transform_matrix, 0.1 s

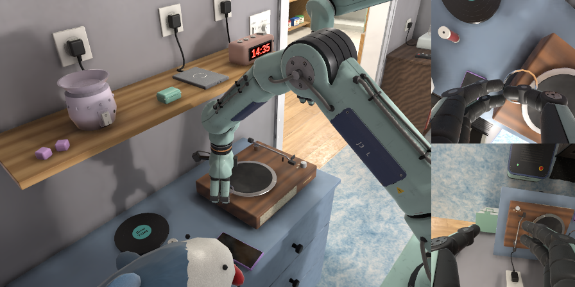R 620 -238 318, 2 0 -100, -8 100 0, 83, tips 0 -59 177, 15 47 178, -15 47 178. L 669 178 111, 6 0 -100, 60 -80 3, 0, tips 0 12 159, 15 -8 160, -15 -7 160. Camera 94 720 802, 62 -57 -53, -71 -70 -7
right matrix: -0.997 -0.078 0.017 0.620 -0.078 0.997 0.001 -0.238 -0.017 0.000 -1.000 0.318; gripper: 0.083; thumb: 0.000 -0.059 0.177; index: 0.015 0.047 0.178; middle: -0.015 0.047 0.178
left matrix: 0.799 0.599 0.059 0.669 0.600 -0.800 0.004 0.178 0.049 0.032 -0.998 0.111; gripper: 0.000; thumb: 0.000 0.012 0.159; index: 0.015 -0.008 0.160; middle: -0.015 -0.007 0.160

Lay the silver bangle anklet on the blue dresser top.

right matrix: -0.979 -0.199 0.046 0.613 -0.198 0.980 0.014 -0.220 -0.048 0.005 -0.999 0.282; gripper: 0.065; thumb: 0.000 -0.050 0.177; index: 0.015 0.035 0.178; middle: -0.015 0.035 0.178
left matrix: 0.882 0.466 0.065 0.678 0.467 -0.884 0.001 0.221 0.058 0.029 -0.998 0.098; thumb: 0.000 0.007 0.155; index: 0.015 -0.005 0.158; middle: -0.015 -0.004 0.159
